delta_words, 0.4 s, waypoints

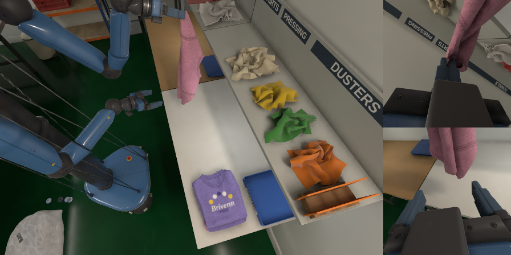R -222 763 645, 71 42 57, 63 0 -78, 92. L -52 394 756, 91 35 21, -35 41 84, 4. Base. Camera 1002, -3 86 51, 100 3 0

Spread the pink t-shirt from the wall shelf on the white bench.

R right 3 down 7 near 3 cw 1 L right 8 down 19 away 2 tipnear 9 ccw 3 tipleft 7 close 4 B500500500
